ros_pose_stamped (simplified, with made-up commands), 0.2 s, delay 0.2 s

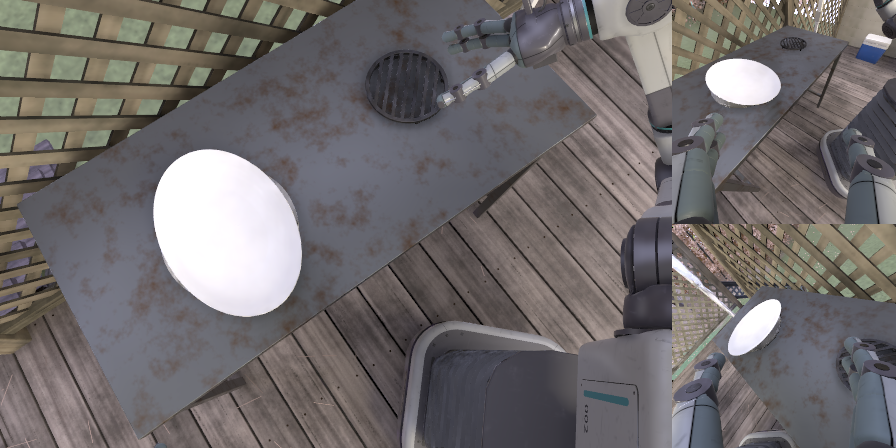R 358 -521 295, 81 18 -55, -5 -93 -37, 126, tips 0 -75 146, 12 74 147, -12 74 147. L 582 83 245, -12 -80 -58, -98 17 -4, 126, tips 0 75 145, 12 -74 147, -12 -74 147. Camera 442 -108 855, 7 -26 -96, -98 -17 -3
right_pose: {position: {x: 0.3577, y: -0.5207, z: 0.2954}, orientation: {x: -0.874, y: 0.109, z: -0.447, w: 0.156}}
right_gripper: {position: 0.1261}
right_thumb: {thumb_x: 0.0000, thumb_y: -0.0749, thumb_z: 0.1456}
right_index: {index_x: 0.0115, index_y: 0.0736, index_z: 0.1468}
right_middle: {middle_x: -0.0115, middle_y: 0.0736, middle_z: 0.1468}
left_pose: {position: {x: 0.5815, y: 0.0834, z: 0.2447}, orientation: {x: 0.565, y: -0.687, z: 0.305, w: 0.339}}
left_gripper: {position: 0.1261}
left_thumb: {thumb_x: 0.0000, thumb_y: 0.0752, thumb_z: 0.1454}
left_index: {index_x: 0.0115, index_y: -0.0741, index_z: 0.1465}
left_middle: {middle_x: -0.0115, middle_y: -0.0741, middle_z: 0.1465}

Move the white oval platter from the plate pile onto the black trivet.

right_pose: {position: {x: 0.3668, y: -0.5126, z: 0.2948}, orientation: {x: -0.879, y: 0.113, z: -0.432, w: 0.167}}
right_gripper: {position: 0.1117}
right_thumb: {thumb_x: 0.0000, thumb_y: -0.0629, thumb_z: 0.1456}
right_index: {index_x: 0.0115, index_y: 0.0626, index_z: 0.1468}
right_middle: {middle_x: -0.0115, middle_y: 0.0626, middle_z: 0.1468}
left_pose: {position: {x: 0.5818, y: 0.0828, z: 0.2443}, orientation: {x: 0.565, y: -0.687, z: 0.305, w: 0.339}}
